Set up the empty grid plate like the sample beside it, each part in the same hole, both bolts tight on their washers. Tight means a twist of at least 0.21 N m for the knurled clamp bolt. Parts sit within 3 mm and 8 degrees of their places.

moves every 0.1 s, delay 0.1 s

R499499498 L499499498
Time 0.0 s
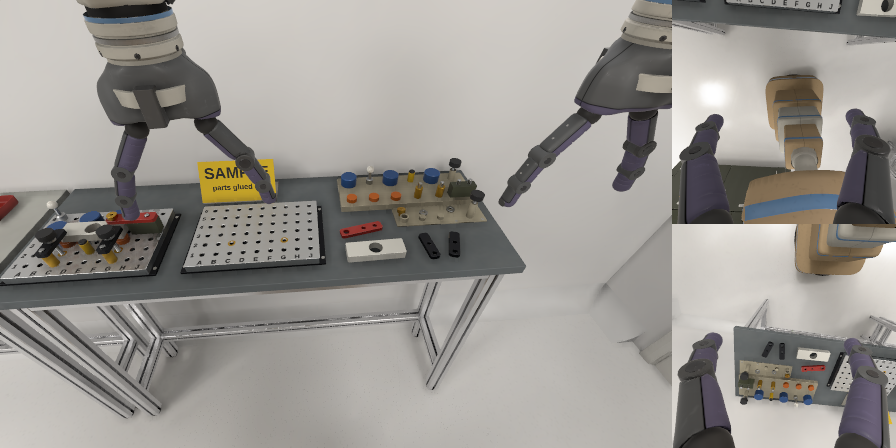C543 R562551320500600500402500480126t500426646i500574647e595481275 L458552315500600500598500520126t500575646i500426647e434484262 E489543

R499497498 L499497498
R499492499e498495502 L499493498e502494499
R499486499e498488502 L499488498e501487498
R499481498e499483502 L499482498e501481498
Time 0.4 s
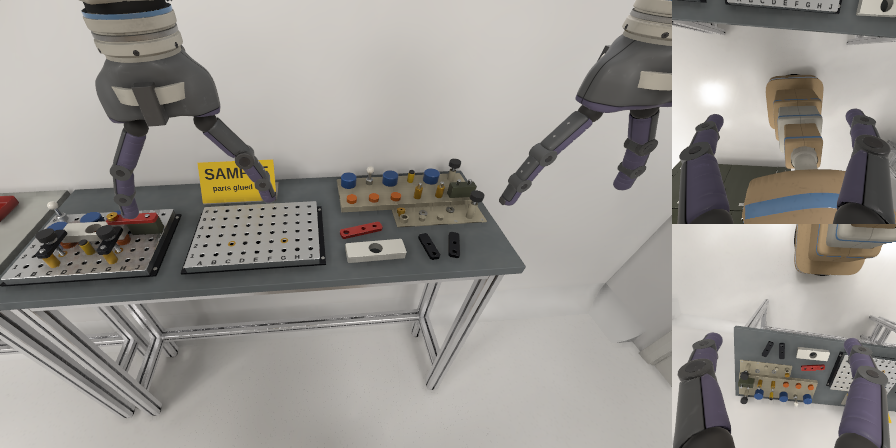C543 R562550320500600500402500480126t500426646i500574647e595481275 L458552315500600500598500520126t500575646i500426647e435485262 E489543

R499478498e498480501 L499477498e502479498
R499472498e496476500 L499472498e505476496
R499471498e495476500 L499472498e505476497
R499473499e497477501 L499474498e503477498
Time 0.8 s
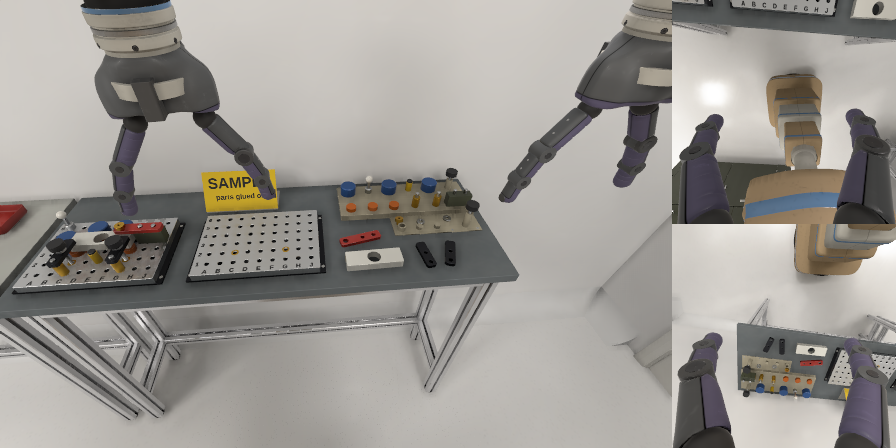C543 R562549321500600500402500480126t500426646i500574647e594481275 L458551316500600500598501520126t500575646i500426647e435484261 E489543

R499477499e499479503 L499477499e501479500
R499478499e499479503 L499478499e501479500
R499477498e499479502 L499477499e501479500
R499476498e498478501 L499476498e502478500
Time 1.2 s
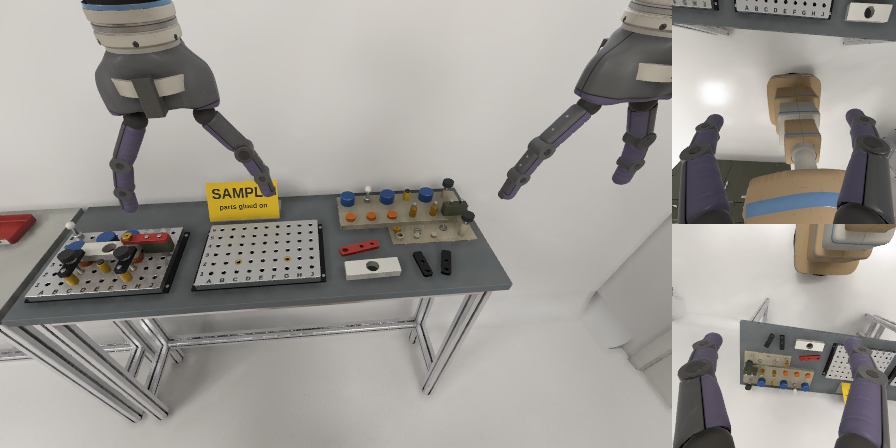C543 R562549321500600500402500480126t500426646i500574647e594481276 L458551317500600500598500520126t500575646i500426647e436483260 E489543

R499475498e498478502 L499475498e502478500
R499476498e499478502 L499477498e501478500
R499478498e499479503 L499479498e500479501
R499476499e498478502 L499476498e501478500
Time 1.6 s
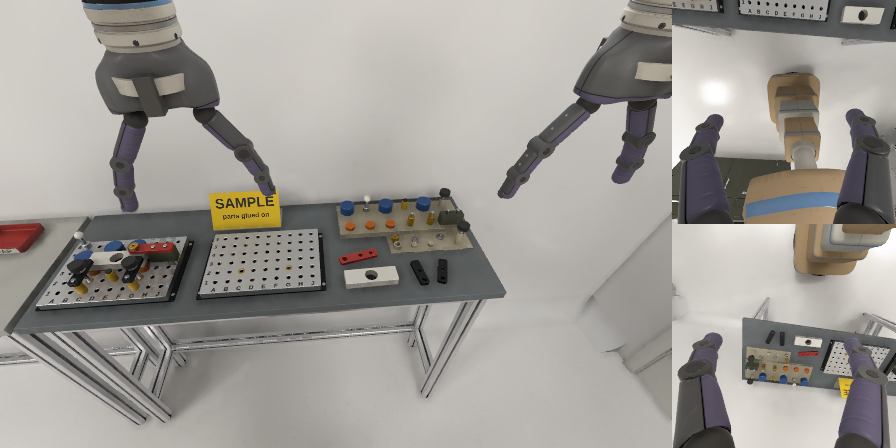C543 R562549322500600500402500480126t500426646i500574647e594481276 L458551317500600500598500520126t500575646i500426647e436483260 E489543

R499475499e498478502 L499475498e501478500
R499476498e498478502 L499477498e502479500
R499477498e499479502 L499478498e501479501
R499477498e499478502 L499477498e501478500
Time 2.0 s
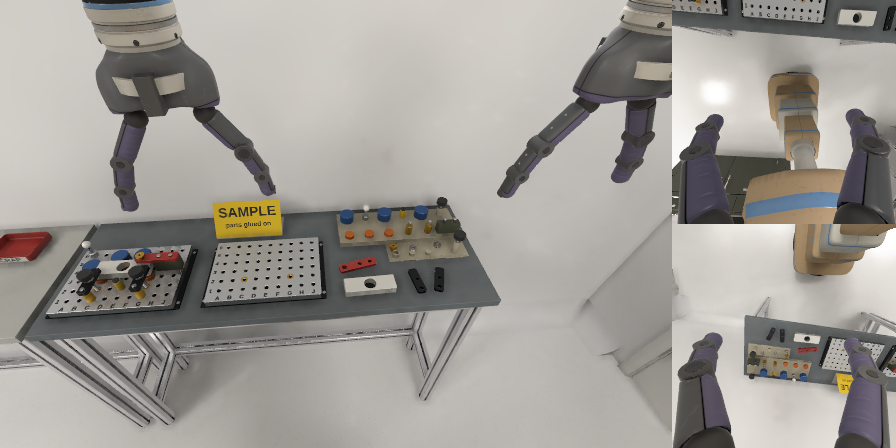C543 R562549322500600500402500480126t500426646i500574647e593482277 L458551317500600500598500520126t500575646i500426647e436483259 E489543

R499477498e498479502 L499477499e501478500
R499478499e499479503 L499478499e501478500
R499482499e501481504 L499482498e499479502
R499488498e501487504 L499488498e498485503
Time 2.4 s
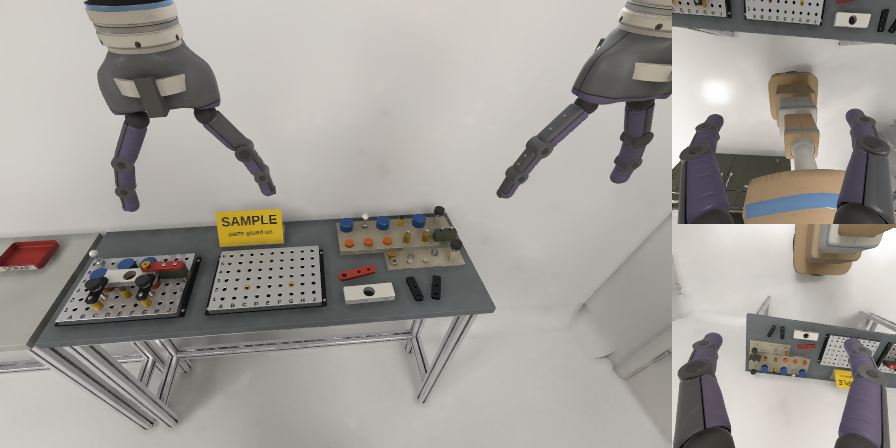C543 R562550322500600500402500480126t500426646i500574647e594482277 L458551317500600500598501520126t500575646i500426647e436482259 E489543

hold
hold
hold
hold
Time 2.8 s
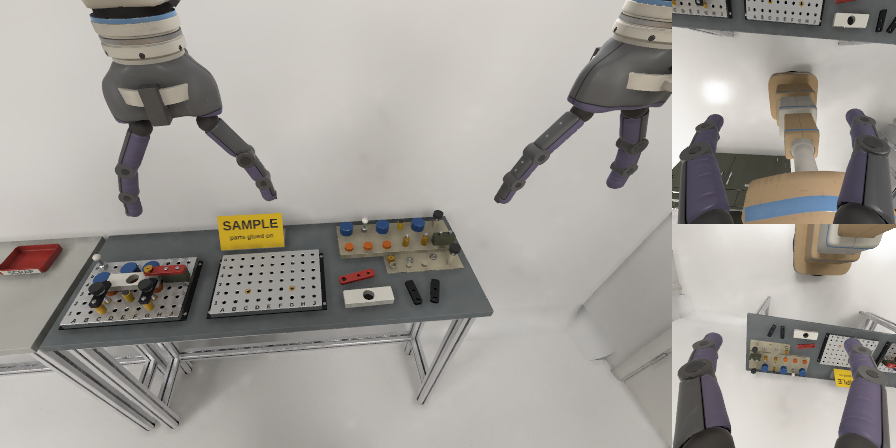C543 R562551322500600500402500480126t500426646i500574647e594481278 L458553317500600500598500520126t500575646i500426647e435481259 E489543

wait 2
B503500503
B507499508
B512498514
B517497520
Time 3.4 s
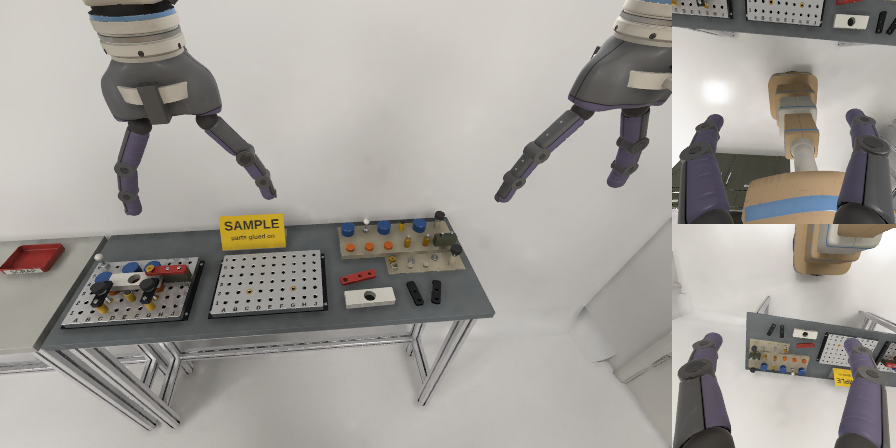C542 R562551322500600500402500480126t500426646i500574647e594481278 L458552318500600500598500520126t500575646i500426647e435481260 E489543

B523496525
B528495530
B532495535
B535495540
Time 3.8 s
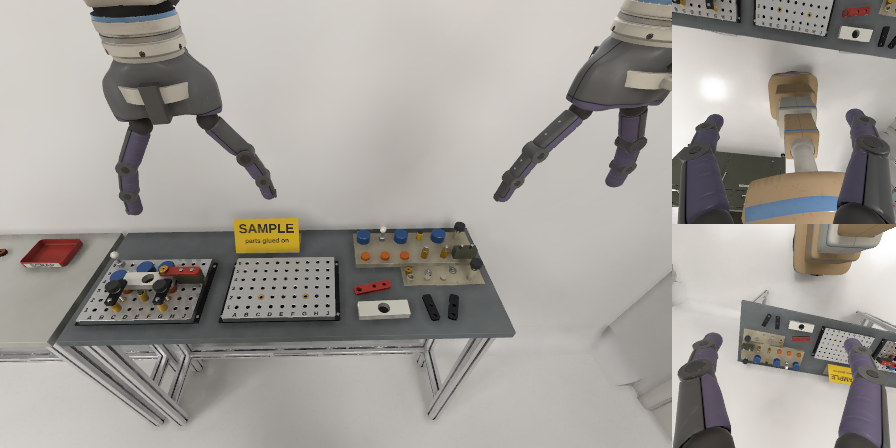C542 R562551323500600500402500480126t500426646i500574647e594481279 L458553318500600500598500520126t500575646i500426647e435481260 E489543

B539495544
R498498498 B542494547
B544494549
B547494552
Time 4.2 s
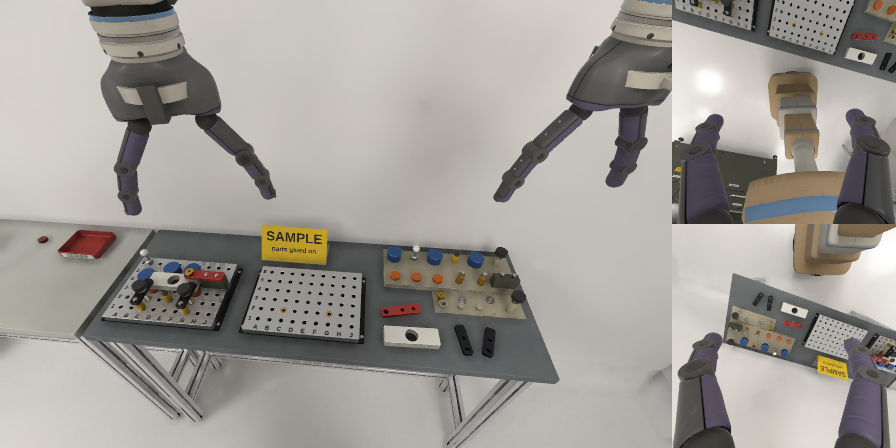C543 R561551322500600500402500480126t500426646i500574647e594481278 L458553318500600500598500520126t500575646i500426647e435481259 E489543

B547494552
B547494553
B547494552
B546494551
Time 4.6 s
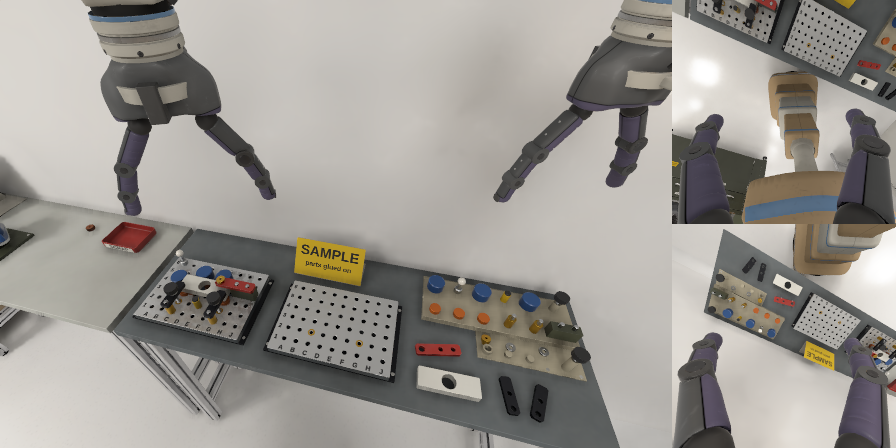C543 R561551322500600500402500480126t500426646i500574647e594481277 L458553317500600500598500520126t500575646i500426647e435481259 E489543

B544494549
B542494547
B539494544
B536495541
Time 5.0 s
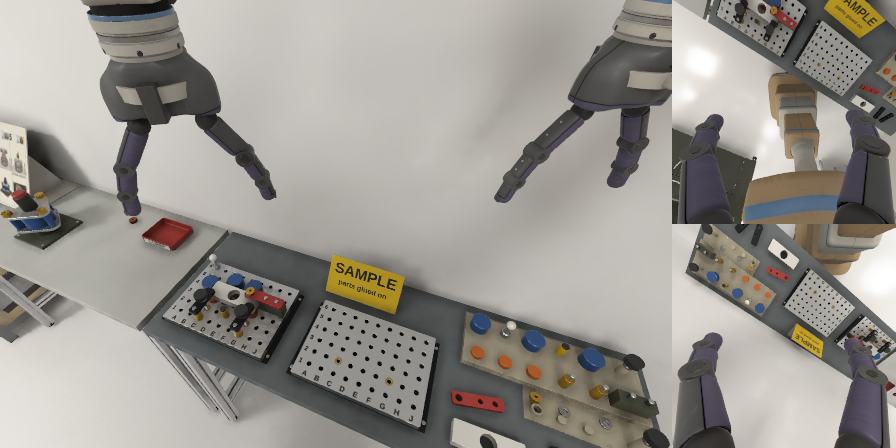C543 R561551322500600500402500480126t500426646i500574647e594481277 L458552317500600500598500520126t500575646i500426647e435481258 E489543

B532495536
B528496531
B524496526
B518497520
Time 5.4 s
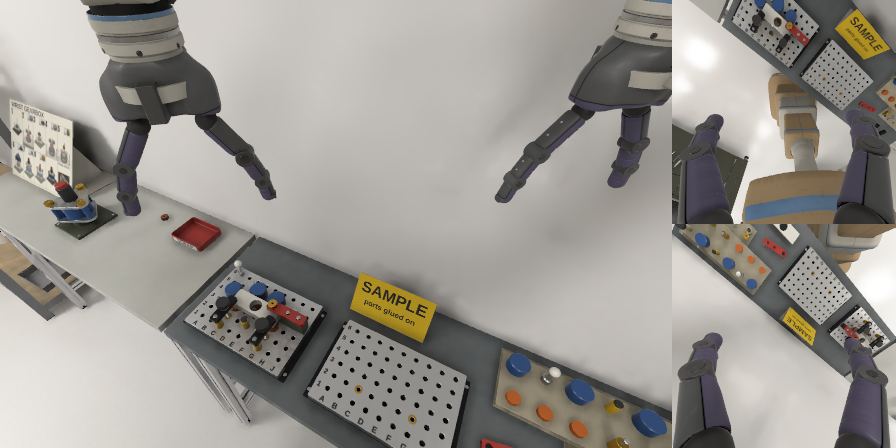C543 R562551322500600500402500480126t500426646i500574647e594481277 L458552317500600500598500520126t500575646i500426647e435481258 E489543

B513498515
B508499509
hold
hold
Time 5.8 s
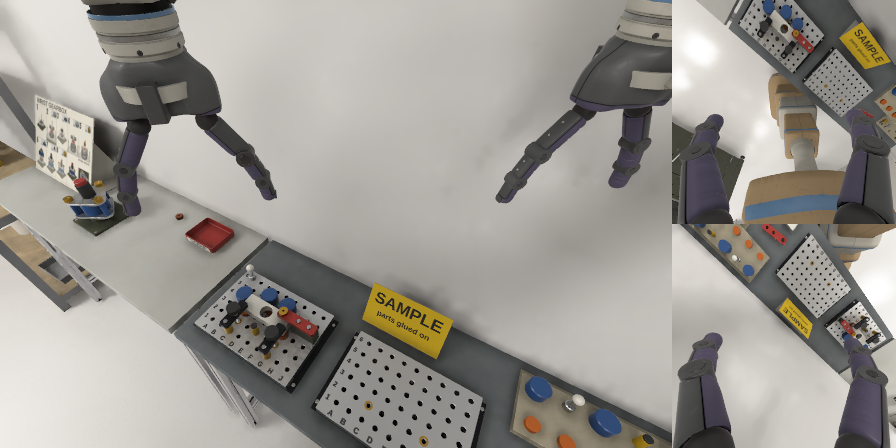C543 R562551322500600500402500480126t500426646i500574647e595481277 L458552317500600500598500520126t500575646i500426647e435481258 E489543

hold
hold
hold
hold
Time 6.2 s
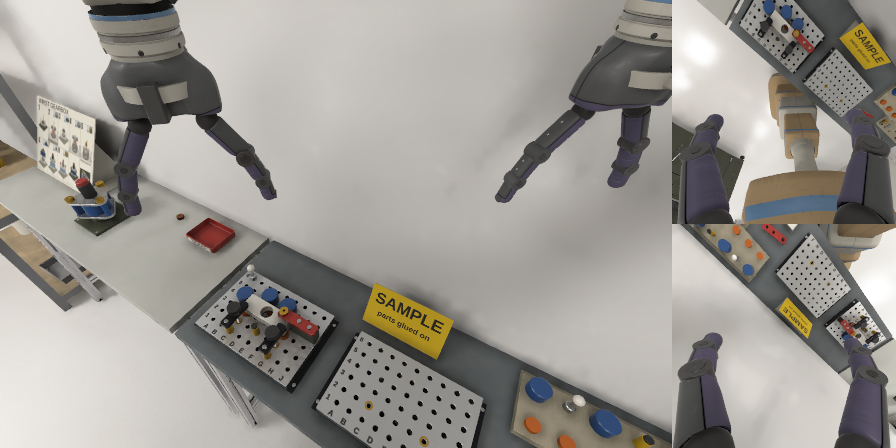C543 R562551322500600500402500480126t500426646i500574647e594481278 L458552317500600500598500520126t500575646i500426647e435481259 E489543

hold
hold
E499500
L499499498 E486506
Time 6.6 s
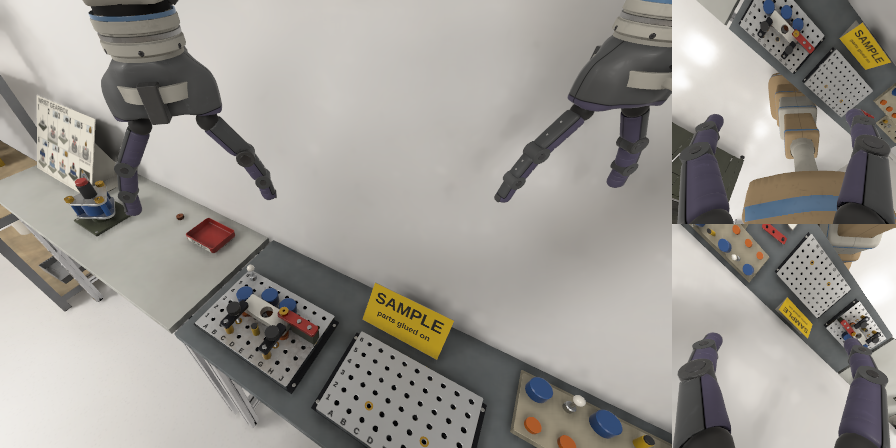C543 R562551322500600500402500480126t500426646i500574647e594481277 L458553317500600500598500520126t500575646i500426647e435481259 E489543

E459519
E425535
E395548
E382554
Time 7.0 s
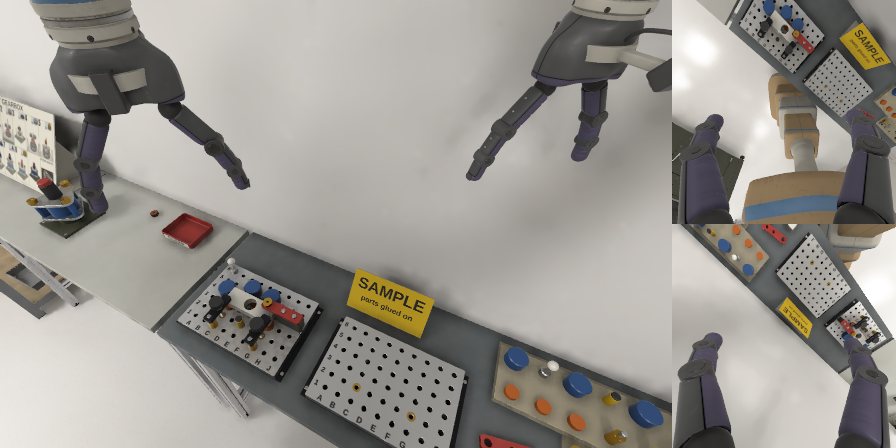C546 R549550330500600500405500468126t500426646i500574647e587480290 L447551313500600500595500532126t500575646i500426647e432480252 E482546

E390550
E416539
hold
hold
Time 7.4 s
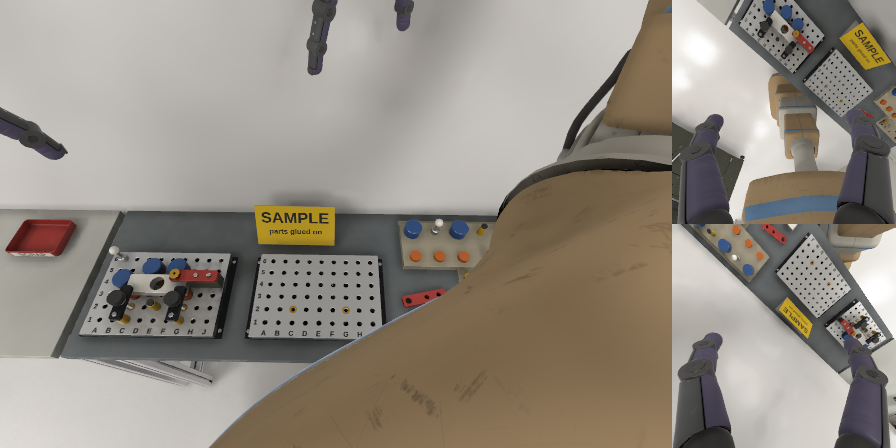C558 R499545346500600500429500429126t500426646i500574647e551476327 L415547286500600499571500571126t500575646i500426647e428476224 E456558

hold
hold
hold
hold
hold
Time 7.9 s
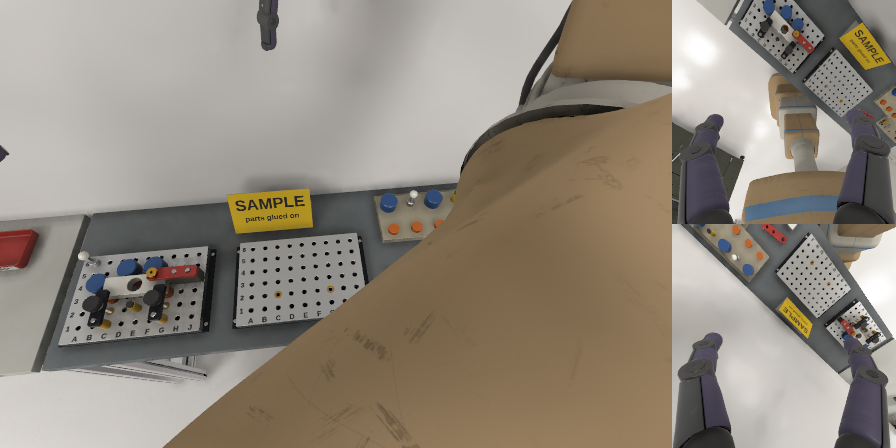C560 R490545347500600500435500424126t500426646i500574647e543475331 L411546280500600499565500576126t500575646i500426647e428475220 E451560

R513510500t500510500i500490500e512503503
R526523501t500512500i500488500e526506505
R536537502t500511500i500489500e534514510
R539544503t500508499i500490499e534521514
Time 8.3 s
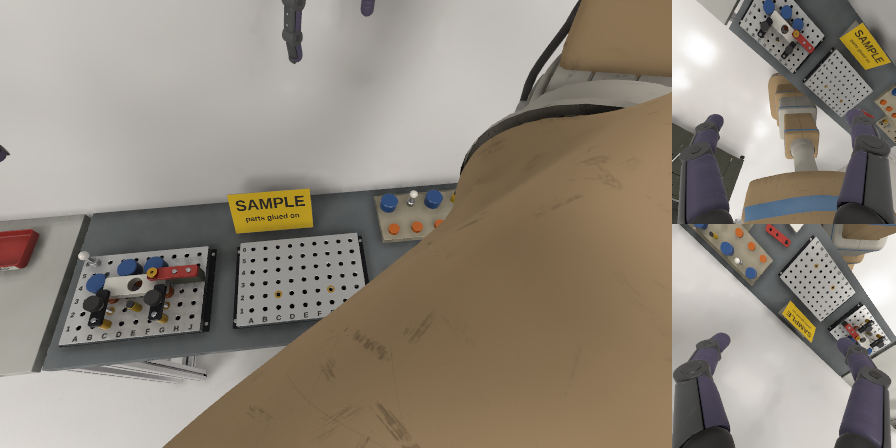C560 R497551348500600500435500424111t500436646i500563647e549476332 L411546280500600499565500576126t500575646i500426647e429475220 E451560

R540548503500499500500t500506500i500489500e533524513
R540549503t500505500i500489500e532525512
R539549502t500506500i500488500e529525509
R539549502t500507500i500489500e529530510
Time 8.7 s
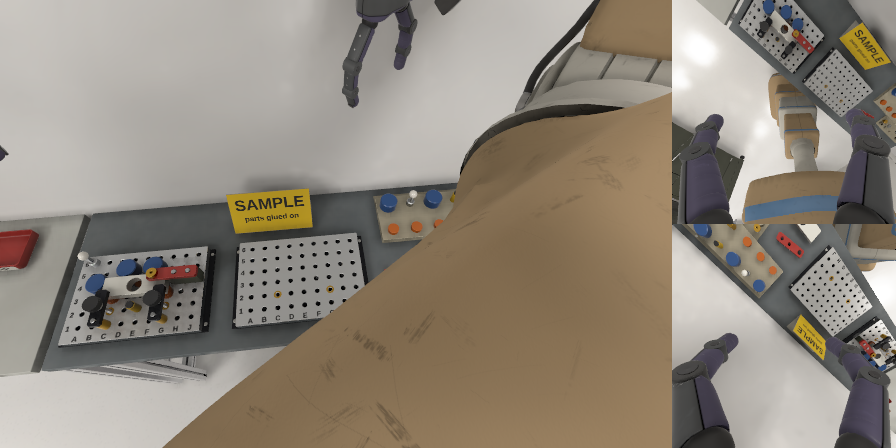C560 R513572350500600499436499424092t500443646i500551647e563486337 L410546280500600499565500576126t500575646i500426647e428475220 E451560

R539547502t500508500i500489500e528533509
R540548503501499499500t500508500i500488500e528533506
R541548503t500508500i500488500e528536503
R541549503t500508500i500489500e529535499
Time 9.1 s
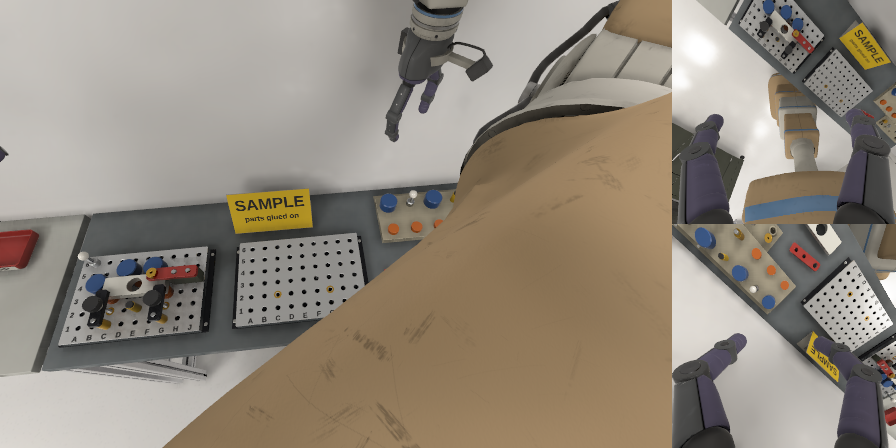C560 R528592352500600499436499423069t500453646i500538647e575499341 L410546280500600499565500576126t500575646i500426647e428475219 E451560

R540548503t500508500i500495500e522526496
R540547504501499499500t500510500i500496500
R541547504t500511500
R542549504t500507499i500486497
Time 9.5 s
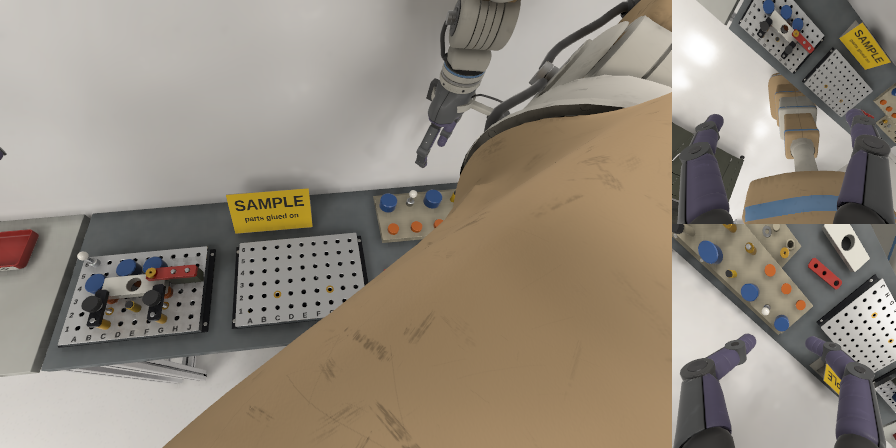C560 R544613354500600499437499422050t500464646i500530647e584510339 L410546280500600500565500576126t500575646i500426647e428475219 E451560

R540547504t500504500i500499500
R537543504t500502500
R530533503502500500500
R520524501i500503500
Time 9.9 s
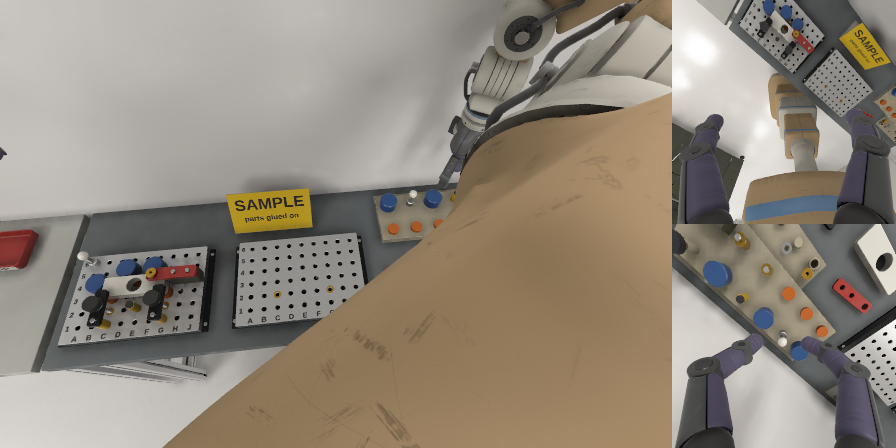C560 R559632355500600499437499422041t500470646i500527647e586516340 L410546280500600500565500576126t500575646i500426647e428475219 E451560

R498521495
R476523489501499500500
R460529485
R453534482
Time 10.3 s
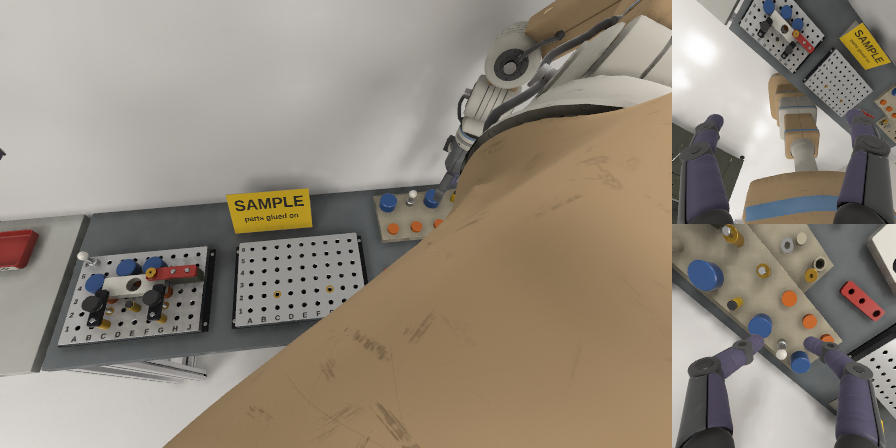C560 R556642353500600500438500422042t500470646i500529646e586524342 L410546280500600500565500576126t500575646i500426647e428475219 E451560

R453535482
R455534482
R464529486
R476524489
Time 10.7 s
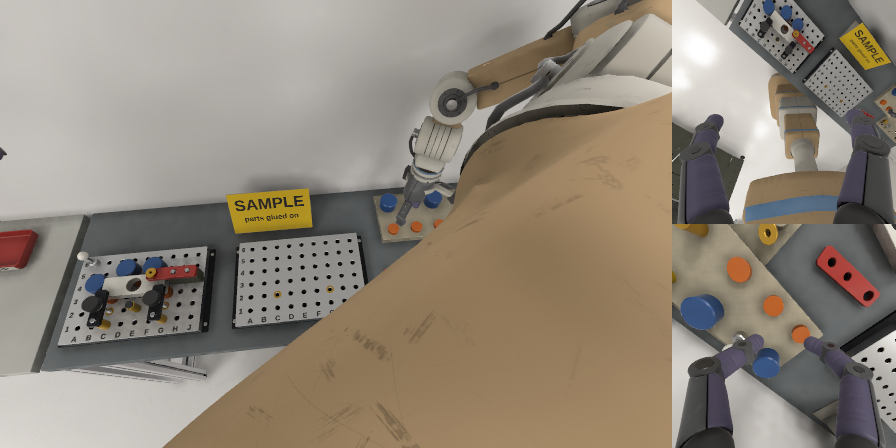C560 R537657347500600500438500422042t500470646i500529646e581549344 L410546280500600499565500576126t500575646i500426647e428475219 E451560

R489516494
R497510497500499500500
R500504498
hold
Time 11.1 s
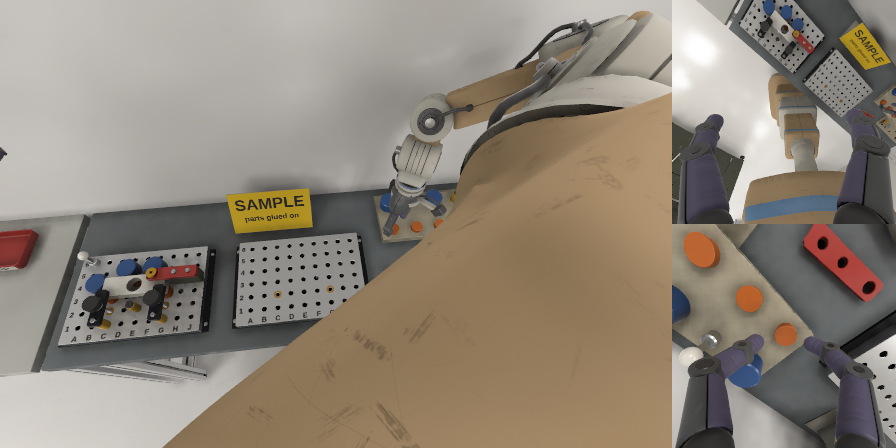C560 R533664345500600500438500421042t500470646i500529646e577559343 L410546280500600499565500576126t500575646i500426647e428475219 E451560

hold
R500498499
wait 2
R500497499
R500497498
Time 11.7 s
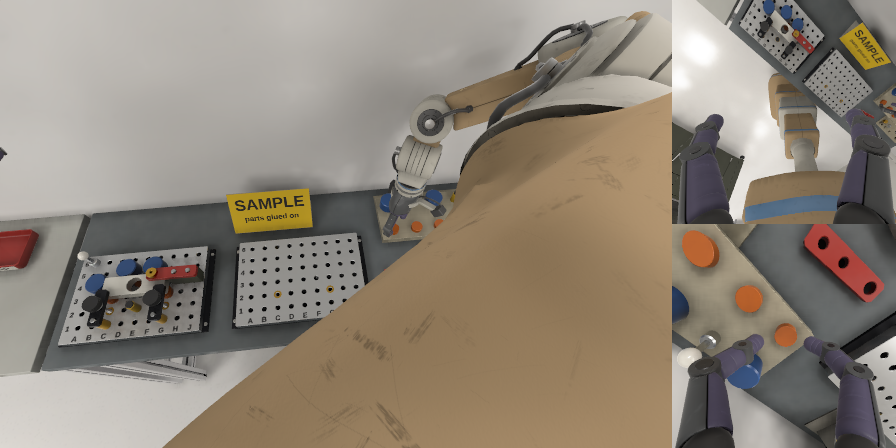C560 R533664345500600500438500421042t500470646i500529646e576560343 L410546280500600499565500576126t500575646i500426647e428475219 E451560

R500497498
hold
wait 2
R500500499
R499502499
